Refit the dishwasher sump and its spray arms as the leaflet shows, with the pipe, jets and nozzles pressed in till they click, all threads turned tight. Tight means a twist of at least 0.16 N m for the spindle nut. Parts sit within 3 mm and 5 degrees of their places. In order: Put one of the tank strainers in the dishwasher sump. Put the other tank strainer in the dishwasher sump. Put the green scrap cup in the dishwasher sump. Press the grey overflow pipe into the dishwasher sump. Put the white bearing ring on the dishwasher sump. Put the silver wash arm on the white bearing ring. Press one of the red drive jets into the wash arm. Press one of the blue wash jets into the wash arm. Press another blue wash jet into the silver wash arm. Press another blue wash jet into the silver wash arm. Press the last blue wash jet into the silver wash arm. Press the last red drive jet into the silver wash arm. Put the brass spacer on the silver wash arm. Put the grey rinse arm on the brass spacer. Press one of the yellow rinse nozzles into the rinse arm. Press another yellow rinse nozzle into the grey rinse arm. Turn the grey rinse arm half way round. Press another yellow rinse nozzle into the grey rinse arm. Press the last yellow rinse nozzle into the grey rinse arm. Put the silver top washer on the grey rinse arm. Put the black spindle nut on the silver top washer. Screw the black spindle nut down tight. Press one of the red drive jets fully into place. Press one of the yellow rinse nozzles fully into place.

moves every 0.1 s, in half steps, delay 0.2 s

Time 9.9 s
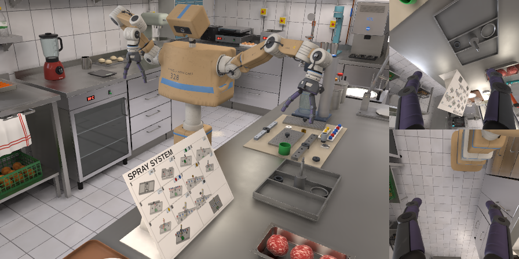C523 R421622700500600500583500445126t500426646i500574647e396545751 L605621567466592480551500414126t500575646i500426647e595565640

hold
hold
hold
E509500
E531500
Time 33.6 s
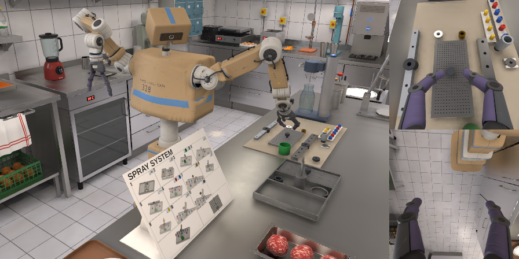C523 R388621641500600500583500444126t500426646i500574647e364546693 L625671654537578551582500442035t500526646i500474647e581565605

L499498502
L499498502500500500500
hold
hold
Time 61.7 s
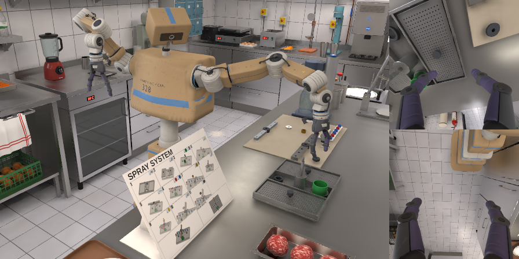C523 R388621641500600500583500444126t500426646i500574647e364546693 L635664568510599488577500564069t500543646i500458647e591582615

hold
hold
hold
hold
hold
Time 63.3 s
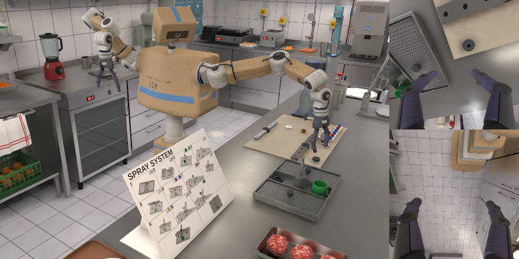C523 R396621661500600500583500444126t500426646i500574647e371546710 L643666588511599488577499564069t500543646i500458647e599584633

L498496504 B433486500
B432485500
B433485500
B434485500
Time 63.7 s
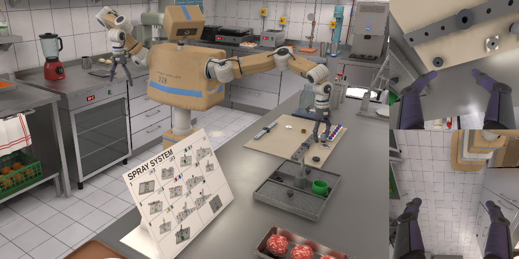C523 R406621687500600500583500444126t500426646i500574647e381546735 L654666614511599488577500564069t500543646i500458647e609584658

B440487500
B445488500
B452490500
B462492500
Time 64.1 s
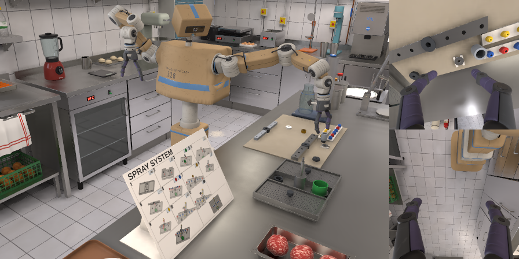C523 R416622712500600500583500444126t500426646i500574647e391546760 L664666639511599488577499564069t500543646i500458647e619584683

B472494500
B483496500
B492498500
hold
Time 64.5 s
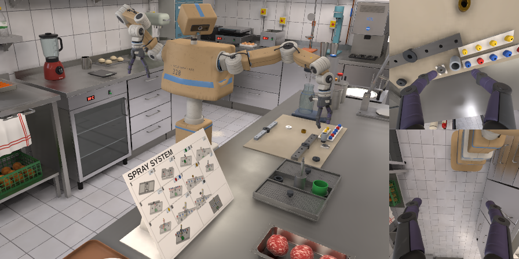C523 R423621727500600500583500444126t500426646i500574647e398546776 L670666653510599488577500564069t500543646i500458647e626584699

hold
hold
hold
hold
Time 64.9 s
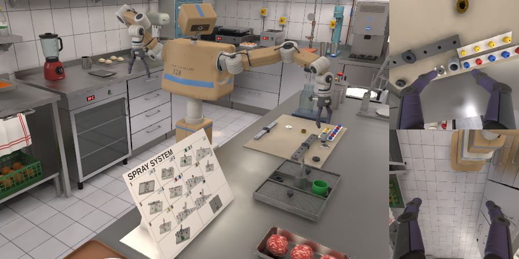C523 R423622727500600500583500444126t500426646i500574647e399546778 L670667654511599488577499564069t500543646i500458647e627584701

L503504499t500488500i500512500
L505510493
L506514492t500497500i500503500
L505514493500500500500t500492498i500512497
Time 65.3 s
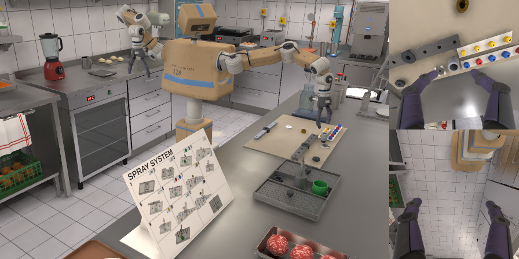C523 R422621727500600500583500444126t500426646i500574647e399546778 L670667653510599488577499564058t500537646i500462647e627584701

L504514495t500497500i500503500
L504514495t500489498i500515497
L503516499t500499500i500501500
L502518501t500502501i500497501
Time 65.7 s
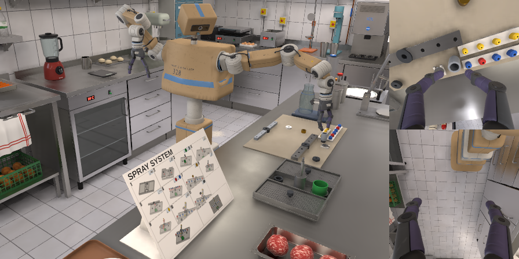C523 R422622727500600500583500444126t500426646i500574647e399546778 L672671651510599489577500564041t500529646i500472646e626587697

L499520502
L497522501
L498522504t500501500
L498520504
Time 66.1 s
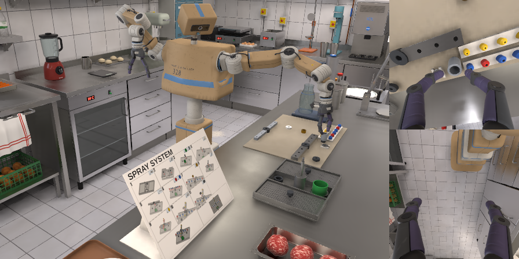C523 R422621727500600500583500444126t500426646i500574647e399546778 L672676651510599489577499564043t500530646i500471647e627590696

hold
L498500504
hold
hold
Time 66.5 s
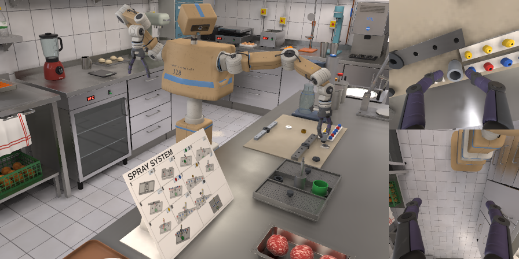C523 R422621727500600500583500444126t500426646i500574647e399546778 L672680651510599489577499564044t500531646i500470647e627592695

hold
hold
hold
L500496504
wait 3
L500500504499500502500t500495500i500505500
L502502505
L500502504t500495500i500505500
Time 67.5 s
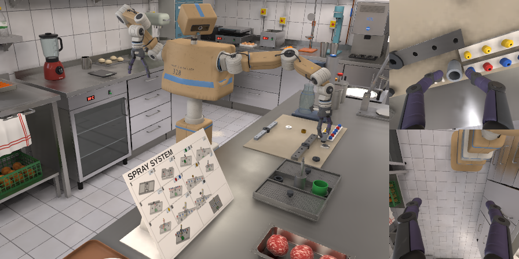C523 R422622727500600500583500444126t500426646i500574647e399546778 L672680651510599489577499564044t500531646i500470647e627592696

L499498502500498500500t500495500i500505500
Lt500495500i500505500
Lt500495500i500505500
Lt500499500i500502500
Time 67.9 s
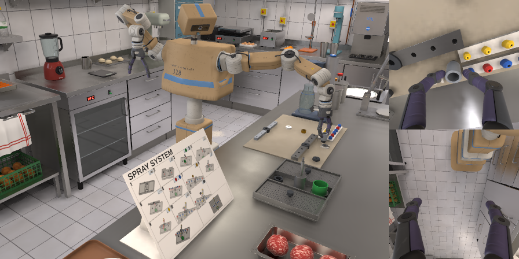C523 R423621727500600500583500444126t500426646i500574647e399546778 L673680651510599489576500565033t500525646i500476647e627593695

Lt500489496i500516494
Lt500479491i500531486
L498494504t500472486i500540478
L495478502i500538479
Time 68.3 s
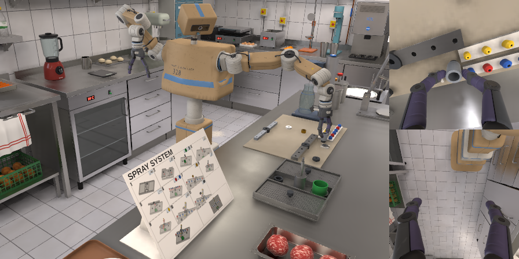C523 R422622727500600500583500444126t500426646i500574647e399546778 L672680651510599489576500565027t500522646i500478647e627593695

L490458498500502500500i500539479
L464448482500508500500t500474488
L434450461499516502500
L411466444499520502500
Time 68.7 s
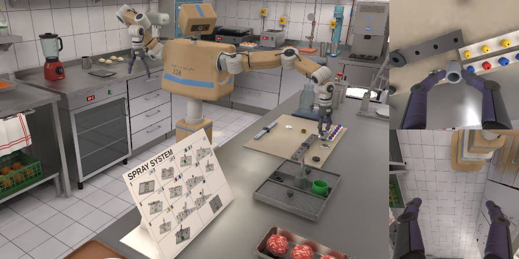C523 R423621727500600500583500444126t500426646i500574647e399546778 L672676651510599489576500564024t500520645i500479646e627590696

L395482436502522501500
L388492432502524501500
L388494431499526502500
L390492431499526502500e482500451
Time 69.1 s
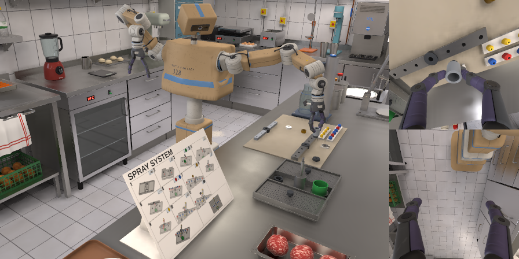C523 R422622727500600500583500444126t500426646i500574647e399546778 L654669640508599488584500554024t500520645i500479646e625585695

L391492434499526502500e476498444
L389494433499526502500e472504438
L390494431499524502500e466504433
L402494439497520501500e464504437
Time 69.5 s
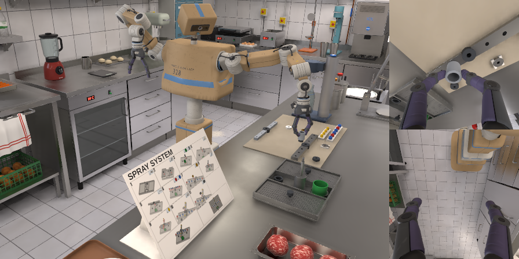C523 R422622727500600500583500444126t500426646i500574647e399546778 L631668625506599487593500537024t500520645i500479646e622585686

L414494448497518501500e463500445
L434494461497516501500e466492457
L456494475499512502500e470484468
L475494487e481486483
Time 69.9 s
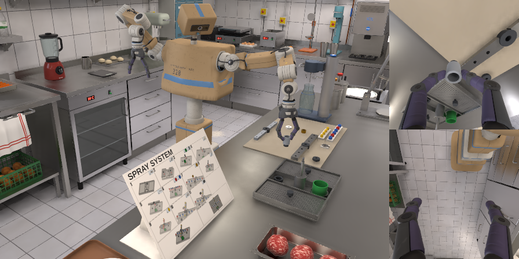C523 R422622727500600500583500444126t500426646i500574647e399546778 L610668611503599486597500522024t500520645i500479646e614585673

hold
hold
hold
hold
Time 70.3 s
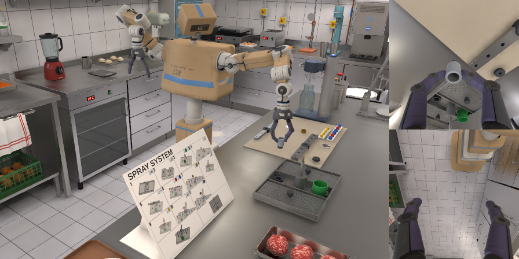C523 R422622727500600500583500444126t500426646i500574647e399546778 L604668607502599486599500517024t500520645i500479646e610583669

L498496504 B503501500
B509504500
B518507500
B526510500
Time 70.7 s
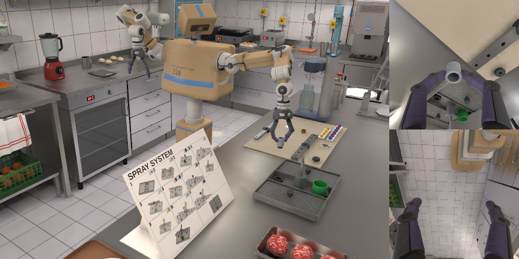C523 R422621727500600500583500444126t500426646i500574647e399546778 L604668607502599485599501517024t500520645i500479646e610583668

B533512499
B539515499
B542517499
B544517499
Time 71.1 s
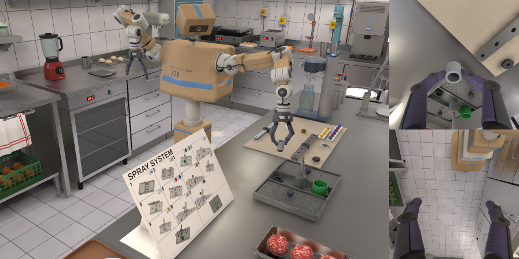C523 R420621716500600500583500444126t500426646i500574647e396546767 L601668596502599485599501517024t500520645i500479646e607583657

B545517499
B545517499
B543516499
B539515500
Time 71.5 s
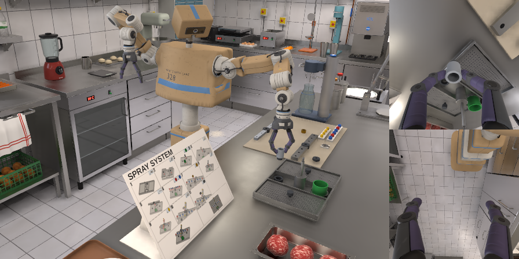C523 R415622697500600500582500443126t500426646i500574647e392546749 L596668576502599486599501517024t500520645i500479646e603583638

B532513500
B525510499
L502494510498500499500 B519507499
B510504500
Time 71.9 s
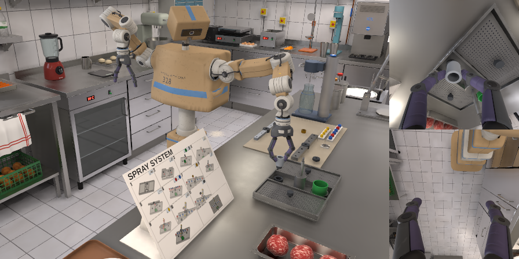C523 R411622680500600501582500443126t500426646i500574647e388546732 L592668559502599486599501517024t500520645i500479646e599583621

hold
hold
L500496506
hold
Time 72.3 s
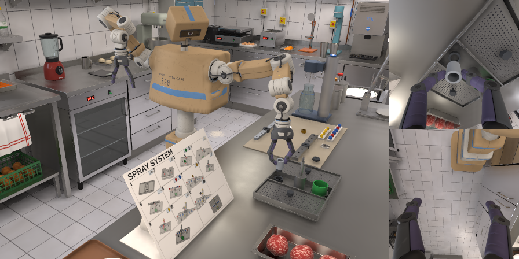C523 R410622675500600500582500443126t500426646i500574647e386546727 L590668554502599485599500516024t500520645i500479646e598583616

hold
hold
hold
L500498504
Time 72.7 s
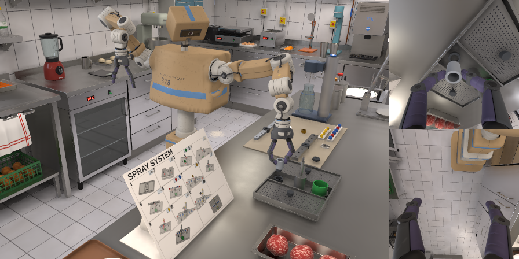C523 R410622675500600500582500443126t500426646i500574647e386546727 L590668554502599485599500517024t500520645i500479646e597583616

L502508505
L502520505497500501500
L503524508
L503522508496500500500
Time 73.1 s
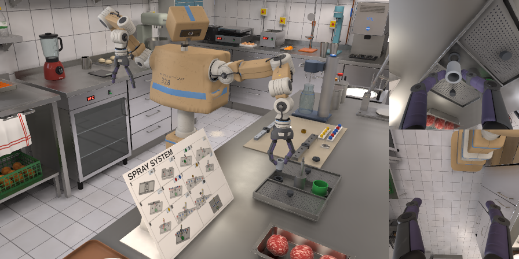C523 R410621675500600500582500443126t500426646i500574647e386546727 L591669554502599485599500516024t500520645i500479646e598583616

L502512505
hold
hold
hold
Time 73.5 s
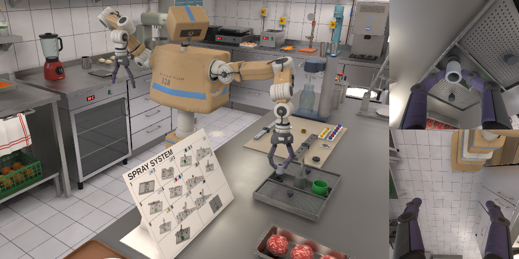C523 R410621675500600500582500443126t500426646i500574647e386546727 L591674554502599483599501516024t500520645i500479646e600587617

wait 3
L498504504
L498512504
L499516502
L499514502500502500500
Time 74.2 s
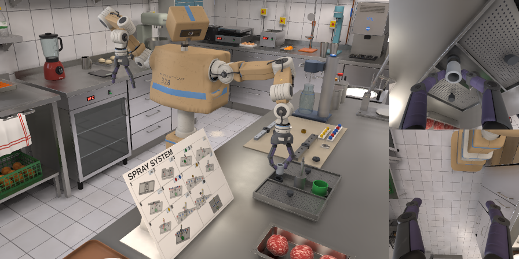C523 R410621675500600500582500443126t500426646i500574647e386546727 L591674554502599483599501516024t500520645i500479646e600587617

L498512504
L500512504
L500510504i500540478
L500508504
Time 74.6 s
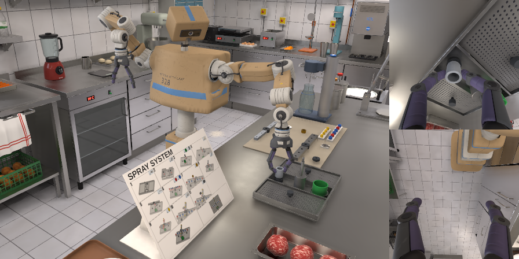C523 R410621675500600500582500443126t500426646i500574647e386546727 L591678554501599483599501516024t500520645i500479646e600590616

L500510506
L500514506
hold
hold
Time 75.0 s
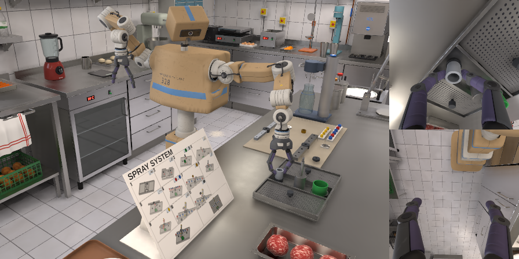C523 R410621675500600500582500443126t500426646i500574647e386546727 L591680554502599483599501516024t500520645i500479646e600591615

L500504506
L500498506
L500498506
L500498506
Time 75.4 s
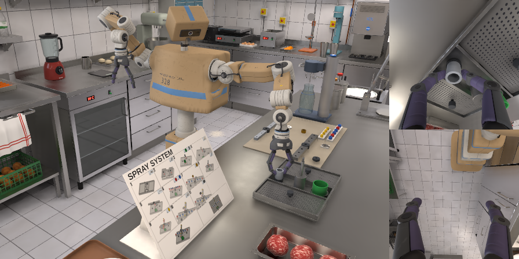C523 R410622675500600500582500443126t500426646i500574647e387546726 L591680554502598483599501516024t500520645i500479646e600591615

hold
hold
Lt500480492i500531486
Lt500493498i500511497
Lt500501500i500499500
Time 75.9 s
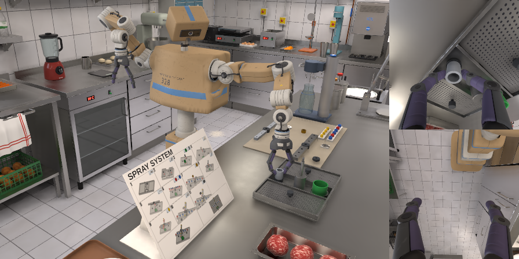C523 R410621675500600500582500443126t500426646i500574647e387546727 L591680554502599483599501516026t500520645i500478646e600591616

Lt500503500i500497500
Lt500505500i500496500
Lt500509500i500493500
hold
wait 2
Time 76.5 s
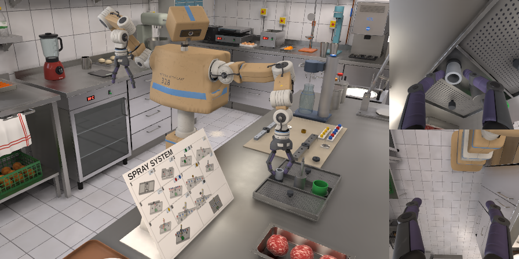C523 R410621675500600500582500443126t500426646i500574647e386546727 L591680554501599483599501516039t500528645i500473646e600591616

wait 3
L500494504
L500482504
L500468504
L500456506
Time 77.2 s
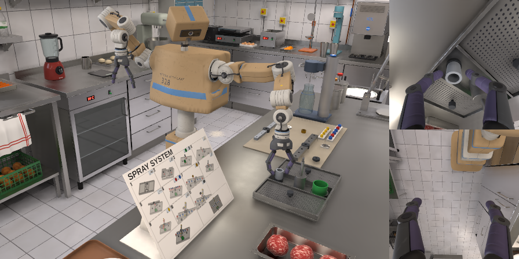C523 R410621675500600500582500443126t500426646i500574647e386546727 L591680554501599483599501516045t500531645i500470646e600591616

L500450504
L500456504
L500468504
L500482504
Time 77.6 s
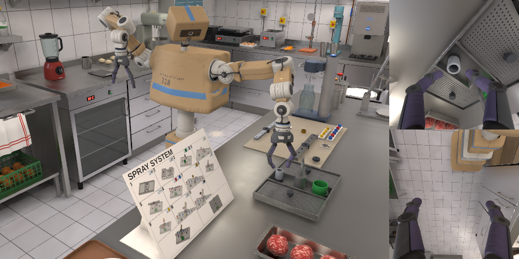C523 R410621675500600500582500443126t500426646i500574647e386546727 L591671554501599483599501516045t500531645i500470646e599586617

hold
hold
Lt500500501
Lt500506503i500494502
Lt500516504i500480504
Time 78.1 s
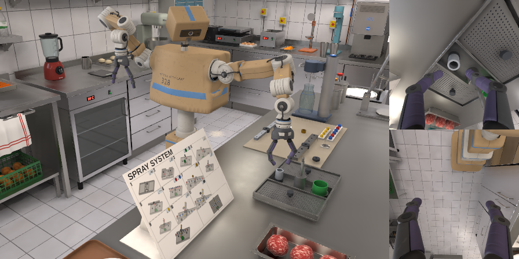C523 R410621675500600500582500443126t500426646i500574647e386546727 L591668554501599483599501516045t500531646i500470646e599584617

Lt500535502i500468502
Lt500534499i500466499
Lt500525496i500474496
Lt500512497
hold
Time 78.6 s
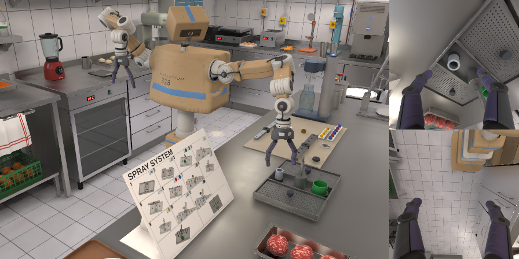C523 R410621675500600500582500443126t500426646i500574647e386546727 L591668554501599483599501516105t500563650i500441650e599584617

hold
hold
L508498523506506496500t500495500i500506500
L521502543515512491500t500488500i500512500
